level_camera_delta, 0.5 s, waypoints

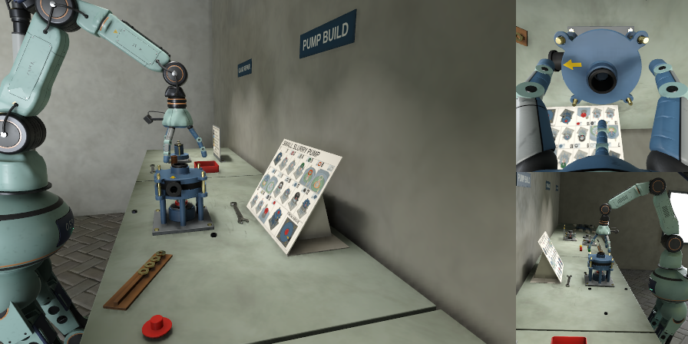R -258 175 1045, -1 100 2, 25 -2 97, 142, tips 0 -81 147, 70 40 147, -70 41 147. Base. Camera 1258, 0 22 98, 100 -1 0

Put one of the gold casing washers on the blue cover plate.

R492500490500500500484t500511500i490494500m510494500 B500500500
